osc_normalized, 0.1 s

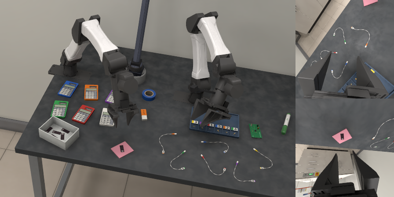R 421 47 112, 39 28 -88, -54 84 3, 45. L 321 326 120, 55 -21 -81, -77 -51 -39, 75. Camera 1523 299 1245, -74 -11 -66, -22 97 9

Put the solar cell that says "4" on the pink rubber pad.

[-0.018, -0.014, 0.090, 0.064, -0.090, 0.056, -0.19, 0.000, 0.000, 0.000, 0.000, 0.000, 0.000, -1.00]
